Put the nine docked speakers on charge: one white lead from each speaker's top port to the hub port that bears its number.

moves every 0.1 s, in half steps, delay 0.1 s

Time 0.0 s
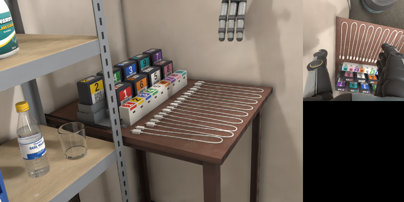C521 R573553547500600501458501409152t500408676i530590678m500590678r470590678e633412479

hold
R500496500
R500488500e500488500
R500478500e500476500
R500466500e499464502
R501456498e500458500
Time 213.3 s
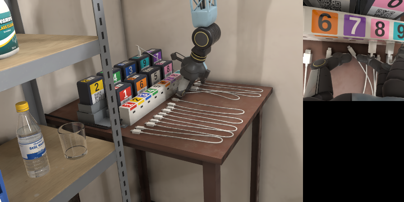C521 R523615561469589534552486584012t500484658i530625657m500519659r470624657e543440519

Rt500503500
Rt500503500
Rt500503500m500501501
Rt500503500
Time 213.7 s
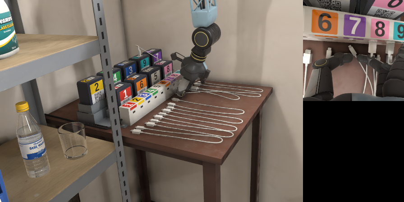C521 R523615561469589534552486584009t500487658i530625657m500519659r470624657e542440519

Rt500503500
Rt500503500
Rt500503500
hold
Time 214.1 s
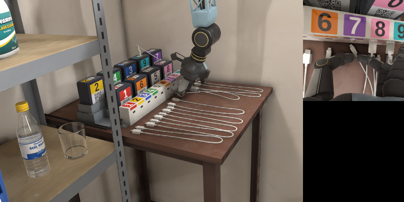C521 R523615561469589534552486584006t500490658i530625657m500519659r470624657e542440519

Rt500503501
hold
Rt500498500
Rt500501498i500498502m500495498r500498502
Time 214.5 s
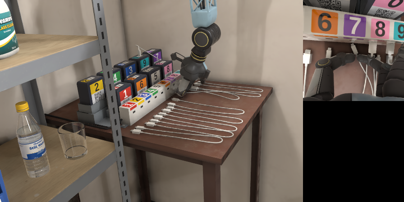C521 R523615561469589534552486584004t500492658i530625657m500519659r470624657e543440519

Ri500496503r500495504
Ri500496503r500494505
Ri500497503
Rt500501499i500494504m500497499r500495504
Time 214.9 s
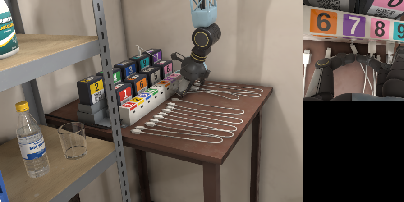C521 R523615561469589534552486584000t500493656i530621660m500516658r470621660e543440520

Rt500502499i500493505m500496499r500494505
Ri500494504m500496499r500493505
Rt500502499i500496503m500495499r500493505
R500500500500500500500t500502499i500496503m500495499
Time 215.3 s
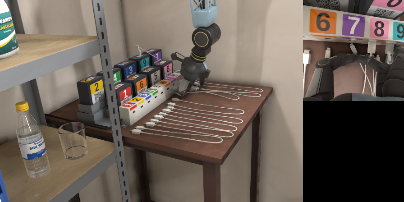C521 R523615561469589534552486584000t500494656i530615665m500515657r470618662e542440519

Rt500503499i500496503m500494499r500492505
R496502498t500504498i500496503m500494498r500493505
Ri500496503m500493497r500494505
Rt500505498i500496503m500492497r500494504
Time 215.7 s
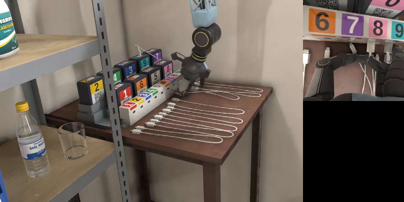C521 R524615561469589535553485584000t500495656i530612667m500514657r470615664e542440519

R497502496t500504498i500497502r500495503
R503500490t500498500i500502498m500496499r500500499
R509496482t500490501i500509494m500501501r500505496
R517488470t500485502i500513490m500504502r500506495
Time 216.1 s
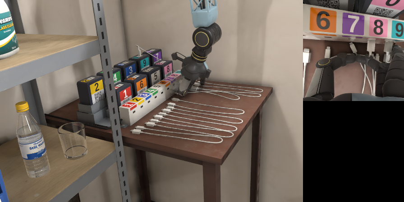C521 R524615560469589535552485584000t500494656i530612667m500514658r470615664e541440519

R526476462497502501500t500487502i500511491m500505502r500508494
R532462453496512498500t500492501
R535450453495522497500i500505496r500504497
R535442453491530496500r500503498
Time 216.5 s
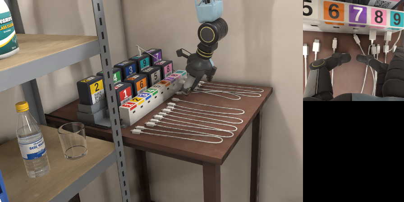C521 R529609552471589535556487582014t500481658i530621660m500518660r470623658e541435517

R537438456491534496500e487430464
R537438458491536496500i500501499
R534440459491536496500
R531444464491532496500
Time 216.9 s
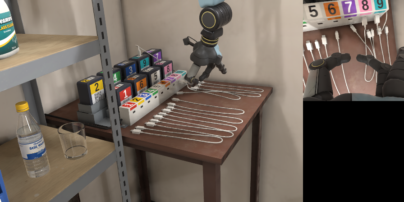C521 R538596542483592535576490565015t500480658i530625656m500518660r470625656e539417509

R528454471494526495500
R515476483496514496500
hold
hold
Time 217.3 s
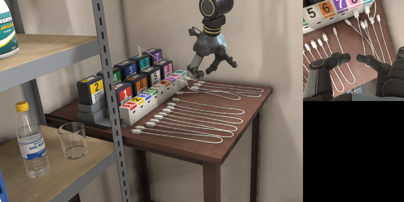C521 R542590538489594533583490555015t500480658i530625657m500518660r470625657e539411506

R501500503
hold
hold
hold
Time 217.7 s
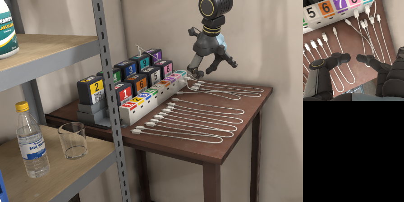C521 R542590539489594533583490556015t500480658i530625657m500518660r470625657e539411506

R514506494503508499500
R528512489508518497500
R529516486512526495500
R523512489514532494500
